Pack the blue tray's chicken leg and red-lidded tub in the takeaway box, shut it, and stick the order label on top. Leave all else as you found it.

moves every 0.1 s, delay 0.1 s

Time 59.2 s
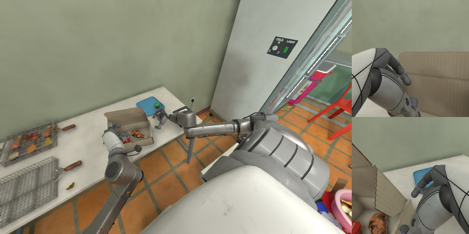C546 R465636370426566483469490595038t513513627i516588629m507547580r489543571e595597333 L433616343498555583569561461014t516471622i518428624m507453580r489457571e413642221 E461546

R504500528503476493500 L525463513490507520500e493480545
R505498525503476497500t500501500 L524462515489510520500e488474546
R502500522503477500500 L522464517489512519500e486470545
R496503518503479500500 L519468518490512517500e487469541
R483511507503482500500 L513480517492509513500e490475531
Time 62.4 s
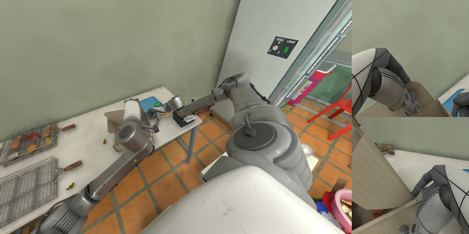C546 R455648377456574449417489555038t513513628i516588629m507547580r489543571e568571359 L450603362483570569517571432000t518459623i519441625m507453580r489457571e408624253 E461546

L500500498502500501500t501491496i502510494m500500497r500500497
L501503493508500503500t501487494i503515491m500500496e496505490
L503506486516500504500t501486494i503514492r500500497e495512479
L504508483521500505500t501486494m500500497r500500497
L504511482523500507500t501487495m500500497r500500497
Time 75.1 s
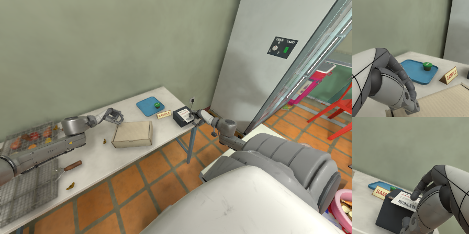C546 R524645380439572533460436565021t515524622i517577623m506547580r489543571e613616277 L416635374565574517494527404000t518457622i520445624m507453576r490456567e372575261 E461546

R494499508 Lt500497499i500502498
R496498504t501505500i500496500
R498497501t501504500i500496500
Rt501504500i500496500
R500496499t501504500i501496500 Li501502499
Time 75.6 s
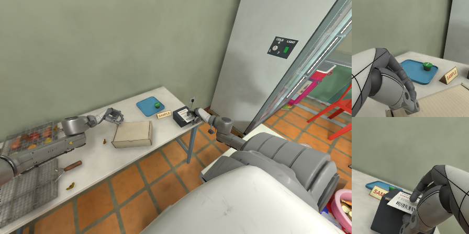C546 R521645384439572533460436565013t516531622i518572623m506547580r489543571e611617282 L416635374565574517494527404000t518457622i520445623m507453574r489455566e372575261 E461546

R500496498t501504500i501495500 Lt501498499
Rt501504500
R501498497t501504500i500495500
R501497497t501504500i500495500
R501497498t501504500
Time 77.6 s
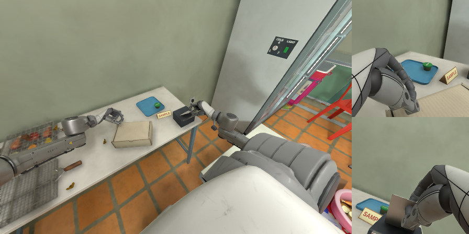C546 R522626383434563541465426557000t519545622i520558623m507547572r489544564e612616278 L416635374565574517494527404000t518457622i520444623m507453574r489455566e372575261 E461546

R500482499r500501500
R499488499t500502499m500500501
R500494499500500501500t500502499i500498499r500500501 Lt500498500
hold
hold
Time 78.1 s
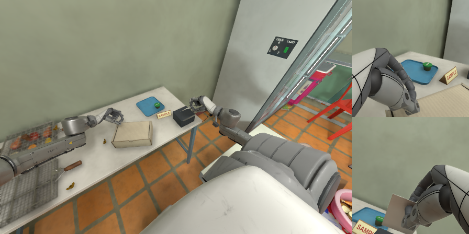C546 R522618383433561543466424555000t519545622i519558623m507547572r489545563e614614279 L416635374565574517494527404000t518458622i520445623m507453574r489455566e372575261 E461546

hold
R491499499501501499500t500503499i500497499r500500499
R480500498501502498500t500504498i501496498m500501498
R465501497499503497500r500501498
R453500496498504496500t500503499i500497499e492497536
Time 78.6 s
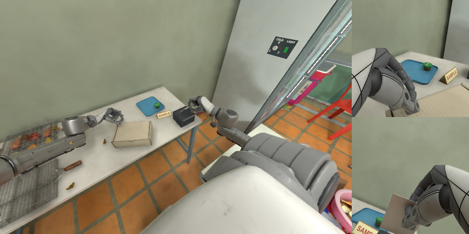C546 R518619384434561544466423555000t519545622i519558624m507548572r489545563e613615281 L416635374565574517494527404000t518458622i520445623m507453574r489455566e371575261 E461546

R447498492498505497500t500504499i500496498m500500499e488498541
R446497487499507499500t500505499m500500499r500500499e480504539
R446496482500509499500t500506498i501495497m500500498e470514535
R445495480500511500500t500506498i501494497r500500499e457525531
R445496479500512500500
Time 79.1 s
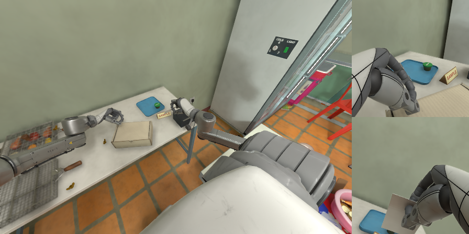C546 R491619380442564550470426561000t519545622i519558624m507548569r489546562e604618299 L416635374565574517494527404000t518458622i520445623m507453574r489455566e372575261 E461546

R445495479501512500500t500507498i501493497
R444495479501512500500t500507498r500500499e422539507 Lt500498499
R445496479501513499500t500507497e417534501
R445498479501513499500t500506497e416527494
R445501479501513500500e418520488
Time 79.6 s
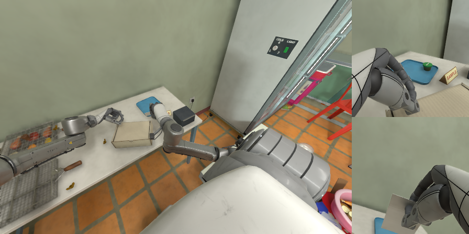C546 R461617371456564563486425565000t519546622i519558624m507548568r489546560e566638306 L417635374565574517494527404000t518458622i520445623m507453574r489455566e372575261 E461546

R449505481501512500500e427513486
R455509483501510500500e440506488
R467513487501507500500e460499497
R478516491500505500500e478496506
R490515495e490497507 Lt500498499
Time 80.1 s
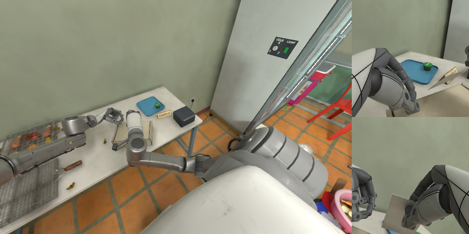C546 R436621363470562572499424565000t519545622i519557624m507548568r489546560e532644302 L417635374565574517494527404000t518458622i520445623m507453574r489455566e373575261 E461546

R497511498500501500500e498499502 L503499500
R501509496t500506498i501495497 L508499501
R502509492t500503499i501497499 L514500502
R502511489t500502499i500498499m500500502r500500502 L522503503500501500500
R501513488m500500503r500499503 L528506505
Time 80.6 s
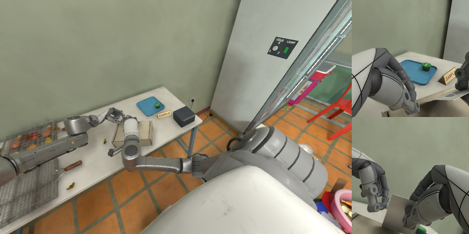C546 R433628360472562573501424565000t519545622i519558624m507548568r489546560e530644302 L420635375565574517494527404000t518458622i520445623m507453574r489455566e373575262 E461546

R501514490e504500503 L527509504
R502514491t500503499m500500502r500499502e505497512 L520511501
R502513493e504497508 L514512499
R501510495t500503499 L508511499
Rt500503499m500500501 L505509498
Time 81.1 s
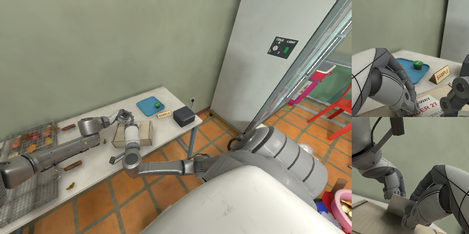C546 R433635355472562573501424565000t519545622i519558624m507548571r489545564e532644302 L431640376565574516493527404000t518458622i520445623m507453574r489455566e378581264 E461546

Ri501497499 L503508497
Rt500503499 L501506497t500498500
L501507498
Rt500504498i500496498
Rt500505498m500500499r500500499
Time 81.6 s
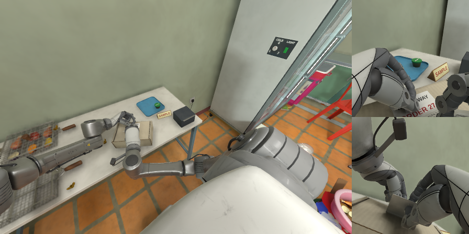C546 R433637355472562573501424565000t519545622i520558624m507548572r489545564e533644302 L432643376565574516493527404000t519456622i520444624m507453574r489455566e379583265 E461546

Rt501506497i501495497m500500498r500501498
Ri501494497m500500497
Rt500505498i501495498m500500498
R500498500t500502499i500498499m500500501r500499501
R500497500t500499500i500501500 Lt500501500i500502499
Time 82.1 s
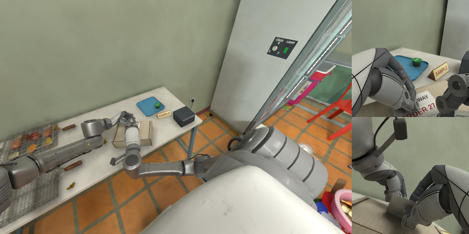C546 R433637355472562573501424565000t519545622i519558624m507548569r489546562e533644302 L432643376565575515493526404000t519456622i520444624m507453574r489455566e379583265 E461546

R500496500
R501495499t500499500i500501500
R501495499t500499500i500502500
R501496499t500498499i500504500
R501496498t499494499i499506500m500500502r500500503
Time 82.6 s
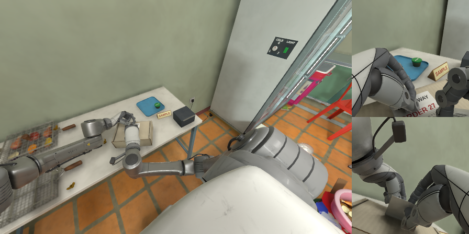C546 R433635355472562573500424565000t518542623i519559624m507548571r489545563e532644302 L432643376565575515493526404000t519456622i520443624m507453574r489455566e379582265 E461546

Rt499492498i499507499m500499506r500499505
R501497497t499493498m500500506r500499506 Li501502499
Rm500500505r500499505
R501497497t500499497m500499503
Rt501501497m500500502r500500502
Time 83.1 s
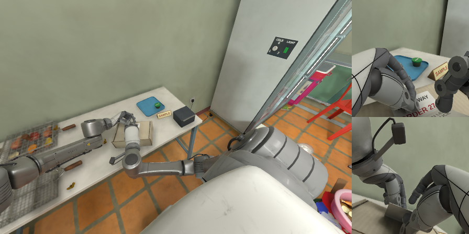C546 R433635355472562573500424565011t516531623i518567623m507548577r489544569e532644302 L432643376565575515493526404000t519456622i520443624m507453574r489455566e379582265 E461546

R501497496t501503497m500500502
Rt501504498
Rt501505498
R501497496t501505498
Rt501505498
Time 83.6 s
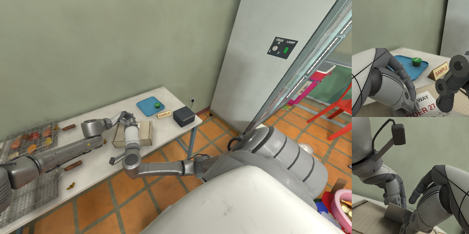C546 R433635355472562573500424565010t517531622i518568623m507547579r489544571e532644302 L432643376565575515493526404000t519456622i521443624m507453574r489455566e379582265 E461546

Rt501505498
Ri500499500
Rt501504498
hold
hold
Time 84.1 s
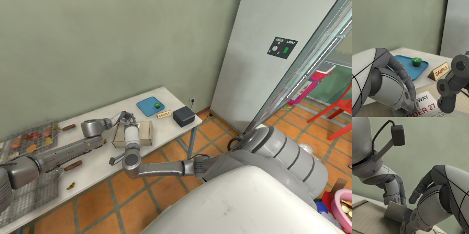C546 R433634354472562573500424565006t517535622i518567623m507547579r489544571e532644302 L432643376565575515493526404000t519456622i521443624m507453574r489455566e379582265 E461546

R501498497
hold
R500498497
Rt501502499
Rt500499501
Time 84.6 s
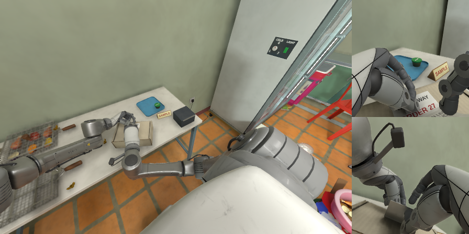C546 R433634354472562573501424565004t518537620i518567623m507547579r489544571e532644302 L432643376565575515493526404000t519456622i521443624m507453574r489455566e379582266 E461546

Rt500498502 L501505499
hold
Rt500498501
R501500501
R501500502 Lt500501500
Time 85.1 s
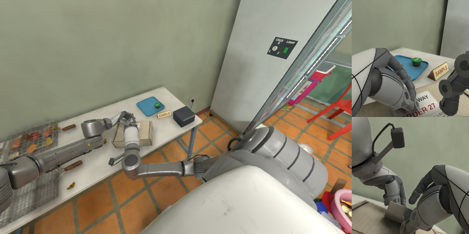C546 R433634354472562573500424565006t517535622i518567623m507547579r489544571e532644302 L432643376565575515493526404000t519456622i521443624m507453574r489455566e379583266 E461546

hold
Li500501499
hold
Lt500502500
R501499498 Li500502499
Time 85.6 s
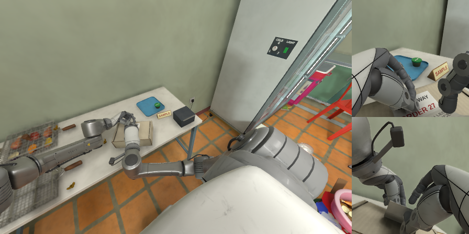C546 R433634354472562573501424565006t517534622i518567623m507547579r489544571e532644302 L432643376565575515493526404000t519456621i520443623m507453574r489455566e379583266 E461546

R501497494
R501495490
R502494488
R502492490 L502503499
R503491495 L504498498t500501500
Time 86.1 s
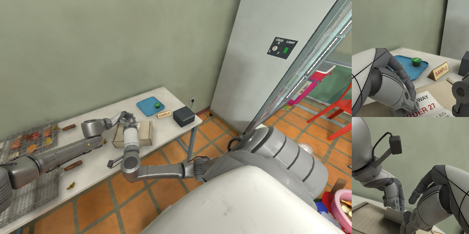C546 R434632350472562573500424565006t517534622i518567623m507547579r489544571e532645300 L432643376565575515493526404000t519456621i520443623m507453574r489455566e379583266 E461546

R505487497 L505495493
R508482495e500499504 L505493485
R512478488501500500500t499496500i499504500 L503496482t500498499i500503498
R517475481502500501500t499493500i499507500 L501504485t501495498i501506497m500499499r500500499
R521475475502500501500t498490500i498510500 L501508490t501494498i501507497m500500497r500499497
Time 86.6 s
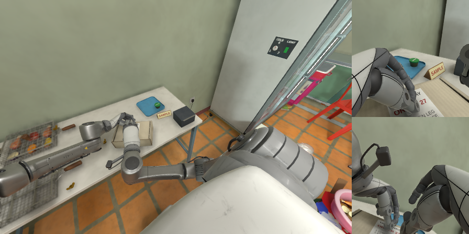C546 R438623346472562573500424564009t517533622i518569623m507547580r489544571e532645299 L434642370565574516493527404000t518457621i520444623m507453574r489455566e375583260 E461546

R524478471502500501500t498489500i498511500e508504489 L501507496t500499500i500501500m500500497
R525481469502501501500t498489502i499511502e509504489 Lt500501501m500500498
R524484469503500501500t497488505i499511505 Li500501499m500499500r500500501
R520488473t497487508i500508507 L501502498t500502500m500500502r500501501
R514492480t497489509i500509509 L501497497r500501502
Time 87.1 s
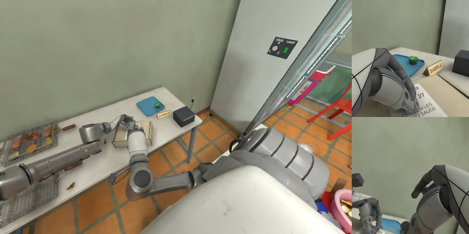C546 R450612330470558576502421561034t514516626i516586627m507547580r489544571e537647293 L434643369565574516493527404000t519456621i520443623m507452571r489454564e374584259 E461546

R508495488501501500500t498494505i500506506 L502494491
L503494481
R501499498t500498500 L503498477t501497499i501504498
Rt500499500 L502505481t501494498i501506497m500499499r500499498
R501500499t500501500 L502508489i501506497m500499497r500499497
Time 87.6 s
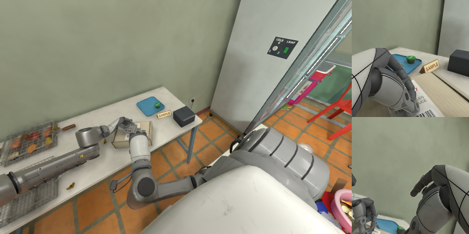C546 R453610326471557576502420561047t512507633i516594634m507547580r489544571e539648289 L434642361565574516493527404000t518457621i520444622m507453573r489455565e370584254 E461546

Rt500501500 L502507495t500500501i500501500m500500497
Rt500501500 Lt500501500i500501500m500500499
L501504499i500501499m500500501r500500501
L501502500t499502500i500501499m500500502r500501502
L501497501m500500502
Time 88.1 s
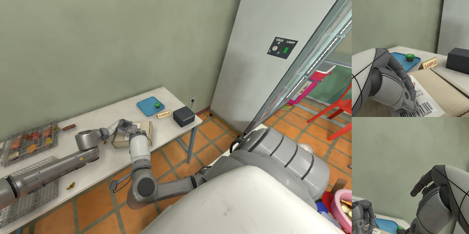C546 R453610326471557576502420561046t512508633i516594634m507547580r489544571e539648289 L434644360565574516493527404000t519455621i520443623m507452571r489454563e369586252 E461546

L500492510m500500502r500501502
L499489525
L498491536t501497499i501504498
L498498539t501495498i501506497m500500499r500499499
L498504531t501495498i501506497m500500497r500499497
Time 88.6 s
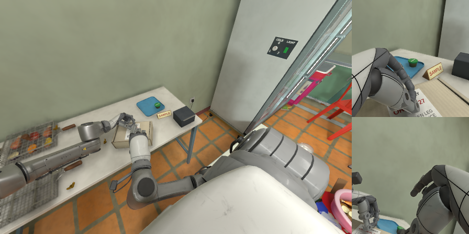C546 R453610326471558576502421561046t512508633i516594634m507547580r489544571e539648289 L434640371565574516492527404000t518457621i521444622m507452573r490456565e373582260 E461546

L499507517t500501500i500501500
L499507506i500499500m500500499
L500505500m500500501r500500501
L500505499t500499500i500501500m500500502r500500502
Lt501497499i501504498m500500502
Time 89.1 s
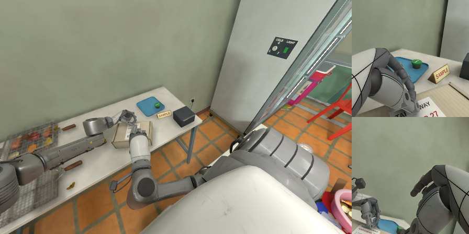C546 R453610326471557576502420561046t512508633i516594634m507547580r489544571e539648289 L433643379565574516493527404000t518457621i521443623m507452571r489455563e381583268 E461546

Lt501495498i501506497m499500500r499500500
Lt500499500i500501499m500500497r499499498
Lt500501500i499500500m500500499r500500499
L500502499m500500501r500501501
L499498499i500501500
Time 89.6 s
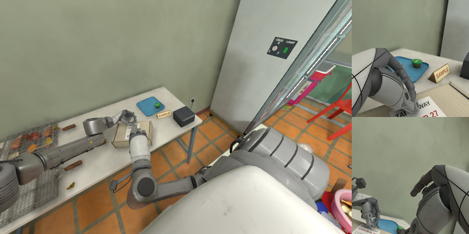C546 R453610326471557576502420561046t512508633i516594634m507547580r489544571e539648289 L433643379565574516493526404000t519457621i520444623m507452570r489454563e381582268 E461546

L495492497m500500502
L491485495502500499500r500500501
L486479491502500497500t500501501i500498502m500500502r500500501
L480476487502501495500t497514508i497484508m500501504r500501504
L473477484502501493500t494529512i496471510m500500506r500501506
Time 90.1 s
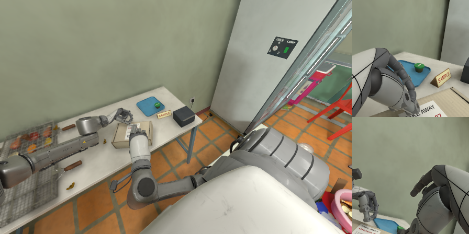C546 R453610325471558576502421561046t512508633i516594634m507547580r489544571e539648289 L428636376567572517494528404000t518459622i520443624m507452573r489455565e377579265 E461546

L468480481502500492500t494530510i497468508m500500506r500501506
L467484478502500491500i498476504
L467487478502500491500t498511500
L472491481502500492500
L481493487502501494500t500503499
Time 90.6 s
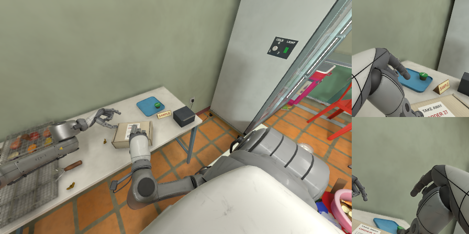C546 R453610326471558576502421561046t512508633i516594634m507547580r489544571e539648289 L411627367577561520498532405046t512491633i516406635m507453580r489457571e367577253 E461546

L490497492i500501500
L496499497500500499500t500499501
L500499499
Lt500499500
hold
hold
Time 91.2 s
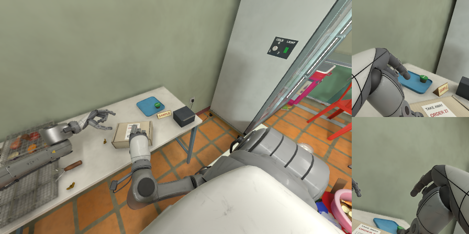C546 R453610325471558576502421561046t512508633i516594634m507547580r489544571e539648289 L407626364580557520499533406046t512492633i516406635m507453580r489457571e364578249 E461546

hold
L503499500
hold
L502499500
hold
hold
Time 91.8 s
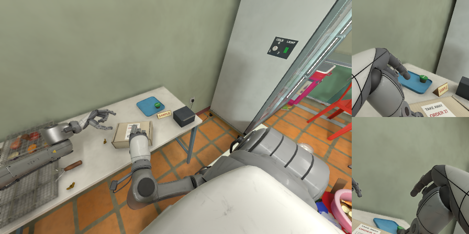C546 R453610325471558576502421561046t512508633i516594634m507547580r489544571e539648289 L407626364579557520499533406046t512492633i516406635m507453580r489457571e365578250 E461546

hold
hold
hold
hold
hold
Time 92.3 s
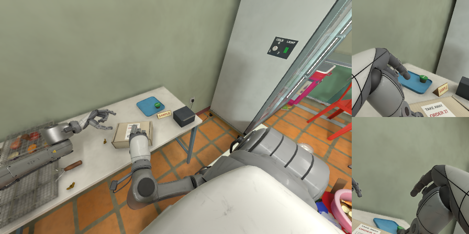C546 R453610325471558576502421561046t512508633i516594634m507547580r489544571e539648289 L407626364579557520499533406046t512492633i516406635m507453580r489457571e365578250 E461546

done
